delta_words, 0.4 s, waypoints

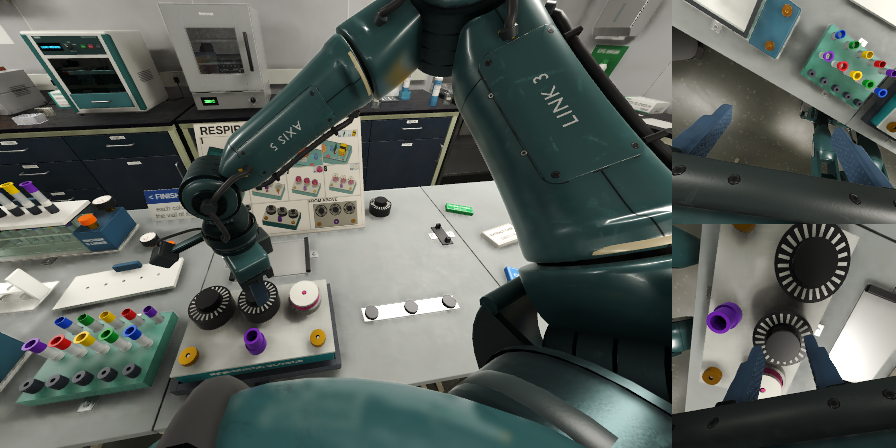R -146 351 227, -1 100 0, -65 -1 76, 45. L -531 210 41, 0 100 0, 90 0 43, 110. Base. Head -26 41. Camera 475, 0 66 75, 100 0 0

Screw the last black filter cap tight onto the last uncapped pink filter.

R right 27 up 69 away 34 cw 6 L right 0 B500500500 E500500
